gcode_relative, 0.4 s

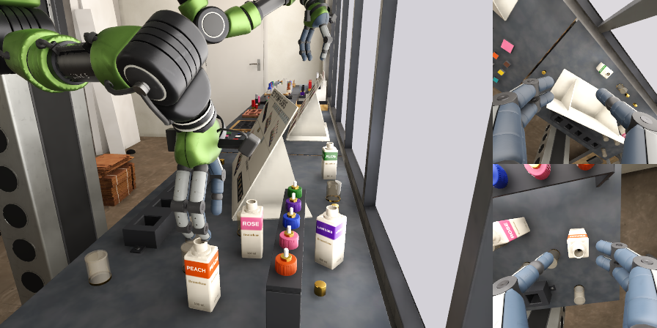R 406 -290 150, 3 0 -100, -8 -100 0, 57, tips 0 -38 145, 12 36 146, -12 36 146. L 557 439 364, 0 0 -100, 64 -77 0, 57, tips 0 38 145, 12 -36 147, -12 -36 147. Base. Camera 549 -711 377, -18 93 -32, 98 18 -2

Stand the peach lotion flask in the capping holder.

T1 G91 G1 X-3.5 Y-1.4 Z-6.3 A0.2 B0.6 C-1.0 S57.5
T2 G91 G1 X0.0 Y0.0 Z0.0 A0.0 B0.0 C0.0 S57.6
